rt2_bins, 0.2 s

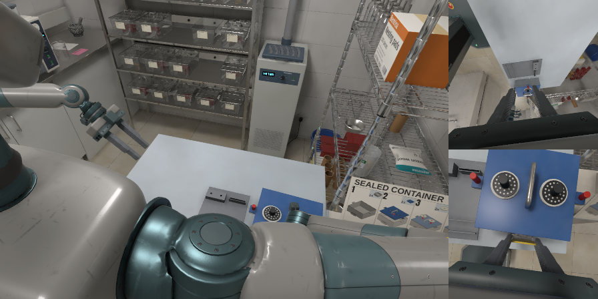R 382 -387 83, 21 0 -98, -4 -100 0, 62. L 494 158 313, 1 -71 -70, 100 2 0, 50. Base. Camera -52 -285 912, 71 19 -68, 27 -96 2

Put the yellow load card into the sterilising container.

0 128 128 128 128 128 128 136 128 128 128 128 128 128 155 128 128 128
